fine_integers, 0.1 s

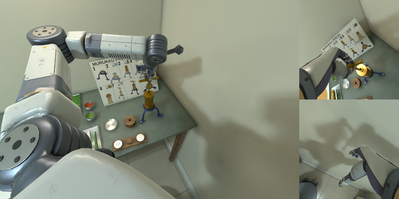R 290 -200 516, 0 0 -100, 87 -50 0, 96, tips 15 -12 123, 21 106 124, 4 106 125, -13 107 122, -28 104 102. L 497 363 299, 0 1 -100, -49 -87 -1, 10, tips 15 -32 124, 24 -57 126, 6 -58 125, -10 -42 56, -22 -42 51. Base. Head 39 47. Camera 112 50 684, 53 42 -74, 62 -78 0
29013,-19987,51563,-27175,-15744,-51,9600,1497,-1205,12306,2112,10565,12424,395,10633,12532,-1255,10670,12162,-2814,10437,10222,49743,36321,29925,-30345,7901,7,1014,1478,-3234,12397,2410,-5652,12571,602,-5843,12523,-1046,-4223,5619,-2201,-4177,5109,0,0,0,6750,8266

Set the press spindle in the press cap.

28989,-20013,51541,-27174,-15744,-52,9600,1492,-1200,12307,2113,10562,12425,393,10631,12533,-1256,10666,12164,-2815,10434,10224,49784,36368,29915,-30451,7333,-32,0,1677,-4855,11857,2206,-4765,12214,553,-5071,12202,-1067,-4243,5610,-2142,-4131,5136,-11,1,0,6745,8266
